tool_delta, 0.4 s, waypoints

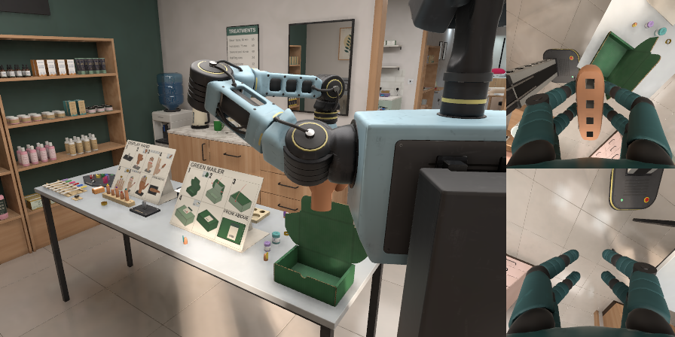R 790 401 787, 0 100 0, -99 0 12, 31, tips 19 -24 131, 19 24 131, -19 24 131, -19 -24 131. L 184 295 894, 0 100 0, 11 0 99, 27, tips 19 21 130, 19 -22 131, -19 -22 131, -19 21 130. Base. Camera 1515, 0 30 95, 100 1 0

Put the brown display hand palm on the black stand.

R500502500500500500501t500500500i500500499m500500499r500500499 L502500500500500501486t500471486i500545469m500545469r500457472 B448612395
